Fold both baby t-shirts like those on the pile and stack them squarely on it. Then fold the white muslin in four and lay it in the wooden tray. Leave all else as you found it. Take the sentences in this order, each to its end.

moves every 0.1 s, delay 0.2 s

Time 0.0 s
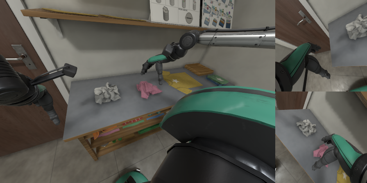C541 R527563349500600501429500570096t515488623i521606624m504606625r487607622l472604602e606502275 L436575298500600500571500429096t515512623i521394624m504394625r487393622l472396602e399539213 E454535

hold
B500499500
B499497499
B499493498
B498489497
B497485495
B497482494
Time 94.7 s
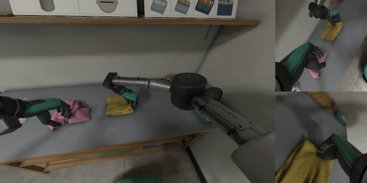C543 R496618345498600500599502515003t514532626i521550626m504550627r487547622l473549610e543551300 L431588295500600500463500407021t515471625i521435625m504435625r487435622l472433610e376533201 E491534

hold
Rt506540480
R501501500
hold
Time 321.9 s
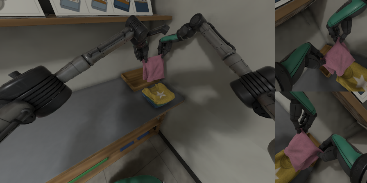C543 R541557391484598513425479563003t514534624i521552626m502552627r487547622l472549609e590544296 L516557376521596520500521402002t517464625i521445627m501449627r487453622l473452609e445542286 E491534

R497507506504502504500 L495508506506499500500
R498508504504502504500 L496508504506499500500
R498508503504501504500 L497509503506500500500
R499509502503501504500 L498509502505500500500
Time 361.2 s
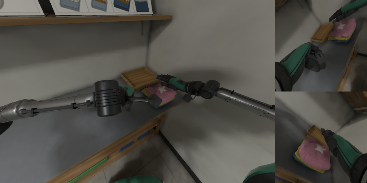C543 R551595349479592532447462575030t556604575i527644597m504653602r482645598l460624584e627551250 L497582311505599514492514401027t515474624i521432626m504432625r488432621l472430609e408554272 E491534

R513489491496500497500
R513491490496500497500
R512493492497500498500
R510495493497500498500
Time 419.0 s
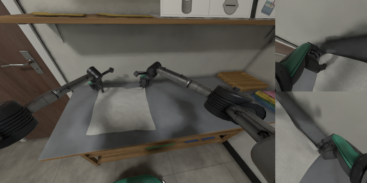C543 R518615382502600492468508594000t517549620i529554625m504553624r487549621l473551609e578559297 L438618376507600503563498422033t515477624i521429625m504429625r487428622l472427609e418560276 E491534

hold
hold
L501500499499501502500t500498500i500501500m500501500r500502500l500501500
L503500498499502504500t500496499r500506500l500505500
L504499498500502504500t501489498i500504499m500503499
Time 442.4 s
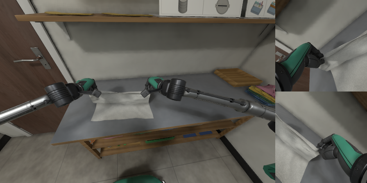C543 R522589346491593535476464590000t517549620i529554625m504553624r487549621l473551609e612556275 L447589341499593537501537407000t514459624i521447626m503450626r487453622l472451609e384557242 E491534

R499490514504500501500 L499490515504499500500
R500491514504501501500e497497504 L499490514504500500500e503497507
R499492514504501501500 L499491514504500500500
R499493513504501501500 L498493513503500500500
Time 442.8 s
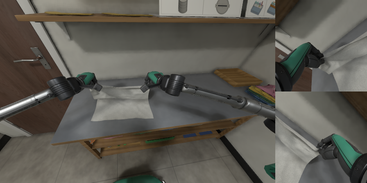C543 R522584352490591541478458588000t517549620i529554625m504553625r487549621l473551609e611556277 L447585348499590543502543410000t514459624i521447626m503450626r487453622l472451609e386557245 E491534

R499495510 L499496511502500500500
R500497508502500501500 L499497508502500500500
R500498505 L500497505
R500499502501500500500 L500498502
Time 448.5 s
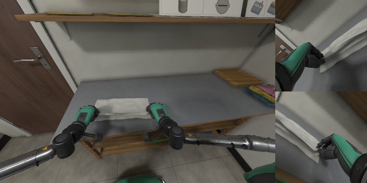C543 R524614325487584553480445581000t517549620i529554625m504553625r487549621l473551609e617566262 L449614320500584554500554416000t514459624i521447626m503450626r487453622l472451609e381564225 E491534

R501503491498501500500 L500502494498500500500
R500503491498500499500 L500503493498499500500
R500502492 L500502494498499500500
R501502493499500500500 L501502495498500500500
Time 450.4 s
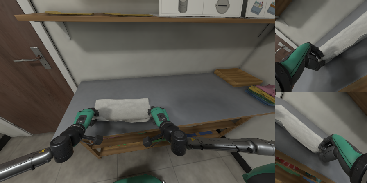C543 R525617318489589545480454586023t515528624i521566625m504567625r488563621l472569609e618566261 L449616315499589545501545411022t516472624i521435625m504434625r487437622l471432610e380562224 E491534

R501500496492500498500t500502500i500499500 L500500496492500500500t499501501i500501501
R500500495492499498500 L500500495491500500500i500501500
R500500494491499498500 L501500494490500500500
R501500493489500497500 L501500493489500500500t499502500
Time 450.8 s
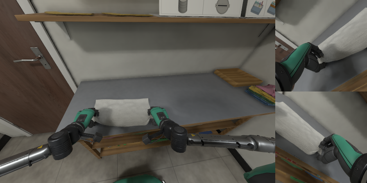C543 R525617317491593535479464591026t515526624i521567625m504567626r487567621l473569609e618564262 L449617313499593536501536407025t515473624i521432626m504433625r487432622l472430610e380561225 E491534

R501499495488500497500e498493508 L501499492488500500500
R501499496488500497500 L501498492489500500500t500501500
R501497498487500496500 L500497492489500500500t500499500
R500495499486500496500 L499495492489500499500
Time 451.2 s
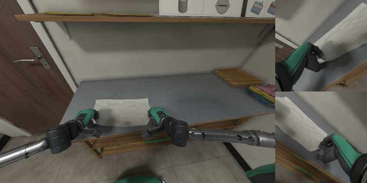C543 R526617314495598519477480595025t515527625i521567625m504567626r487567621l473569609e617562265 L449617309499598520501520402026t514474624i521433625m504433625r487432622l472430610e380559227 E491534

R500492500488500497500 L498492493491500499500
R501490500491500498500 L498490495493500500500
R502487501494500499500 L498487497495500500500
R503485502496500499500 L498485498497500500500
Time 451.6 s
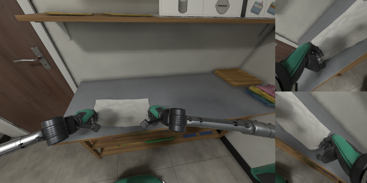C543 R526615312500600501477499597025t515527625i521567625m504567626r487567621l473569609e616560269 L449615305500600505501505400025t515473624i521433625m504433625r487432622l472430610e380557228 E491534

R503484503 L498485499498500500500
R502486503499500499500 L498487499498500500500
R501489503 L498490500
R501492503 L498492500
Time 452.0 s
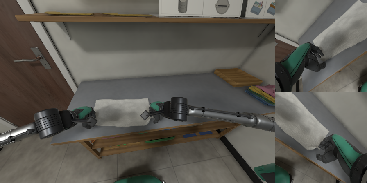C543 R527609313501600496477505597025t515527625i521567625m504567626r487567621l473569609e616558270 L448609305500600501501501400025t515473624i521433625m504433625r487432622l472430610e379555228 E491534

R501495501 L499495500
hold
hold
hold
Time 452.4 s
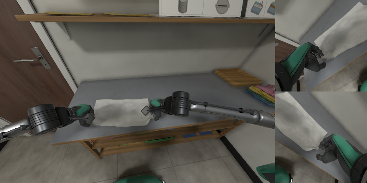C543 R528606314501600495477505597025t515527625i521567625m504567626r487567621l473569609e616557270 L447606305500600500501500400025t515473624i521433625m504433625r487432622l472430610e379554228 E491534

R499500501t500495500i500505500m500505500r500506500l500505500 L500500501t500506500i500495500m500495500r500495500l500495500e500497502
R498500502t500489500i500510500m500511500r500511500l500510500 L500500503t500511500i500489500m500489500r500489500l500489500
R496500503501501501500t500484500i500515500m500515500r501513501l500516500 L501500506500499500500t500516500i500484500m500484500r500485500l501486500
R494500503t500482500i500517500m500517500r501515501l501515500 L501500507t500518500i500482500m500483500r500483500l500484499
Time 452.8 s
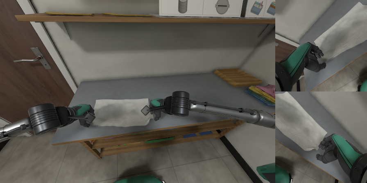C543 R527606314501600495477505597033t515523625i521571626m504571626r487572621l472574609e615557271 L447606305500600500501500400034t515478625i521429625m504429625r487428622l472426610e379553229 E491534

R493500503501502500500t500481500i500518500m500518500r500517501l501514498 L501500509500499500500t500519500i500482500m500482500r500483500l500484497
R492500504502502500500t500481500i500518500m500519500r500517500l500512496 L501501510t500519500i500482500m500482500r500484499l500485495
R492501505502502500500t500482499i500514500m500518500r500517499l500512495 L501501511501499500500t501518499i500486500m500482500r500485500l500488495
R493502505501502500500t500488498i500509499m500513499r500515499l499510496 L502501510501499500500t501512498i500491499m500487499l500490495
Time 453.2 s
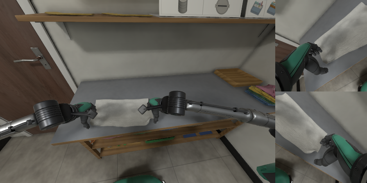C543 R524606316500600497480503598078t515500625i521594626m504593626r488592623l473592608e613560273 L448606309500600500502500400079t514500625i521406626m504407626r487407622l472405607e380555232 E491534

R493502504501502501500i500507498 L501502510i500494498r500493500
R493501504501502501500t500497499l499504498 L501502509500499500500i500497499m500497500r500495500
R493501505501502500500m500501500 L501502508
R493502505501502500500l500502499 L501502508500499500500
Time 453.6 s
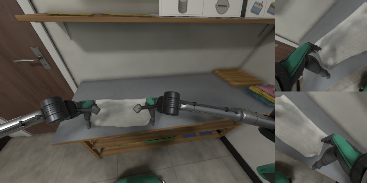C543 R521607319500600499483501599096t515488623i521602626m504606625r488607622l472603603e610562276 L448607314500600500504500400096t515512623i521397625m504393625r487394622l472396602e381557235 E491534

R494502504501502500500e493502507 L501503508
R494503504501502500500e493501507 L501503508
R494504505500502500500 L501504507501499500500
R494505504500502500500 L501504507
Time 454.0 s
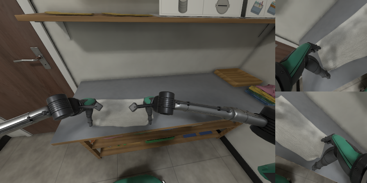C543 R518608320500600500486500599096t515488623i521602625m504607625r488607622l472604602e606563279 L449608317500600500505500400096t515512623i521394624m504393625r487393622l472396602e383558238 E491534

R494506504501502500500 L501506506
R495506504501502500500 L501506507
R495507504500502500500 L500507507
R495509504500502500500 L500507506500499500500
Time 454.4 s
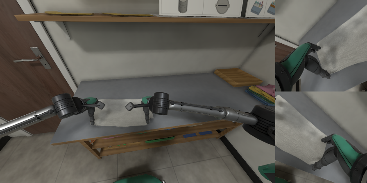C543 R516610322500600501488499599096t515487623i521602625m504607625r488607622l472604602e603565280 L449611320500600501505501400096t515512623i521394624m504393625r487393622l472396602e384560240 E491534

R495510504500502500500 L501508505
R496509504500502500500 L501508505
R496508503500502500500 L500507505
R497507503 L500506503
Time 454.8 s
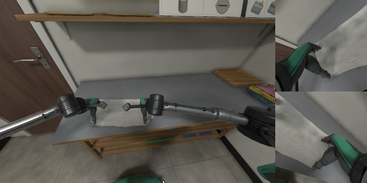C543 R514614324500600500492500600096t515487623i521602625m504607625r488607622l472604602e600568281 L449614322500600501506501400096t515512623i521394624m504393625r487393622l472396602e385562241 E491534

R498505502500501500500 L500505502
R498504501 L500504502
hold
hold
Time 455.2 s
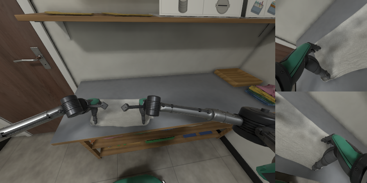C543 R513617325500600500493500600096t515487623i521602625m504607625r488607622l472604602e598569282 L449617324500600501506501400096t515512623i521394624m504393625r487393622l472396602e386563242 E491534

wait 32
R500501500 L500501500
R500503500 L500503500
R500504500 L500504499
R500504500 L500504499
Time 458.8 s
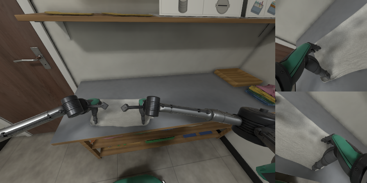C543 R513618325500600500493500600096t515487623i521602625m504607625r488607622l472604602e598570282 L449617324500600501506501400096t515512623i521394624m504393625r487393622l472396602e386563242 E491534

R500503499 L500504500
R500503499 L500504500
R500503500
L500503500
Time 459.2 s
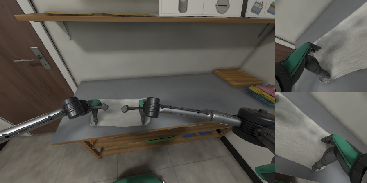C543 R513619325500600500493500600096t515487623i521602625m504607625r488607622l472604602e598570282 L449619324500600501506501400096t515512623i521394624m504394625r487393622l472396602e386564242 E491534

Lm500501500
Rm500499501 L500502500
R500502502 L500502501
R500501504 L500502503
R500502505m500499501 L499502505m501500500
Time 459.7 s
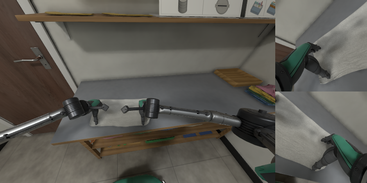C543 R512619325500600501493499600096t515487623i521602625m504607625r488607622l472604602e598570282 L449619324500600502506502400096t515512623i521394624m504393625r487393622l472396602e386564242 E491534

R500502505 L499502505
R500502505m501502500 L500502505
R500502506 L500502505m500498501
R500501506m501504500 L500502506m500497501
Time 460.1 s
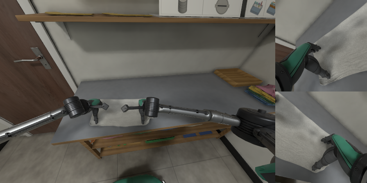C543 R512619327500600501493499600096t515487623i521602625m504603626r488607622l472604602e598570282 L449619326499600502506502400096t515512623i521394624m504396625r487393622l472396602e387564243 E491534

R500501505 L500502505
R500501504m500503499 L499502503
L499502502m500497500
Rm500502499 Lm500497500
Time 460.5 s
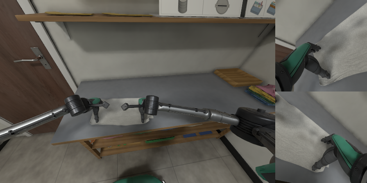C543 R512619329500600501493499600096t515487623i521602625m505606626r488607622l472604602e597570283 L449619328499600502506502400096t515512623i521394624m504395626r487393622l472396602e387565244 E491534

hold
Rm499501500 Lm500497499
hold
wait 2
R500501501
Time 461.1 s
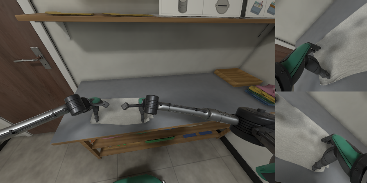C543 R512619329500600501493499600096t515487623i521602625m504607625r488607622l472604602e597570283 L449619328500600502506502400096t515512623i521394624m504393625r487393622l472396602e388565244 E491534

R500501503 L500501502m499499500
R500501505m500500501 L500501505t499500500
R500501506 L499501506
R499501507 L499502506
R499502507 L499502506m500500501
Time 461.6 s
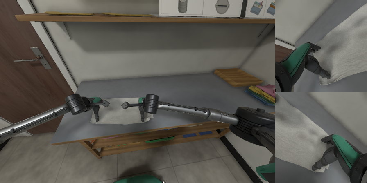C543 R512619330500600501493499600096t515487623i521602625m504606625r488607622l472604602e597570283 L449619329500600501506501400096t515512623i521394624m504393625r487393622l472396602e388565245 E491534

R500502507 L500501506
R500501507 L499501506t501499500
R500501507m500502500 L499502506
R500501507 L499502506
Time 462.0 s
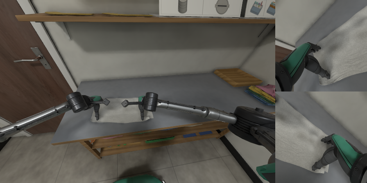C543 R512619333500600501493499600096t515487623i521602625m504606626r488607622l472604602e596570284 L449619332500600502506502400096t515512623i521394624m504394626r487393622l472396602e389565246 E491534

R500501507m500502499 L500502506t500501500
L500502504
Lm501498499
hold
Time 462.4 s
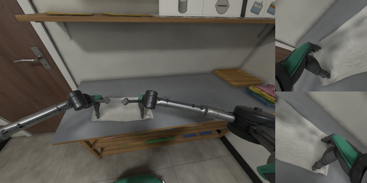C543 R512619335500600501493499600096t515487623i521602625m504607625r488607622l472604602e596570284 L449619334499600502506502400096t515513623i521394624m504394626r487393622l472396602e390565247 E491534

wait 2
R500499501 L500499500
R500496501m501501500 L500496500t500499500
R500492500m501500500 L500493501m500499500
R500490500500499500500m500499500 L501490500m499501500
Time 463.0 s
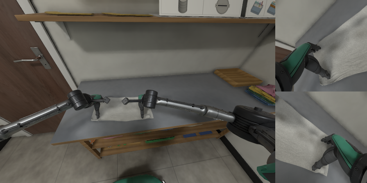C543 R512619335500600500493500600096t515487623i521602625m504608625r488607622l472604602e596570284 L449618333500600501506501400096t515512623i521394624m505393625r487393622l472396602e390565247 E491534

R500488500500498500500 L501488500500499499500
R500487501500497500500 L501488500t500501500
R500489501500497500500 L501490500
R500491501500497500500 L501492500500499500500
